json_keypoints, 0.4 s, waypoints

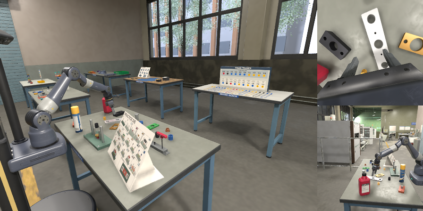R 641 156 87, 21 -2 -98, -33 -94 -5, 74. Base. Camera -30 -1256 580, 63 72 -29, 75 -67 -4
{"arm": {"points": [616.4, 159.2, 204.5, 657.0, 200.6, 89.5, 625.9, 112.3, 84.9]}, "base": [0.0, 0.0, 0.000]}

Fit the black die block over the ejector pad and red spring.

{"arm": {"points": [718.0, 263.3, 181.6, 744.1, 314.5, 66.3, 758.0, 221.9, 66.4]}, "base": [0.0, -0.1, 0.000]}
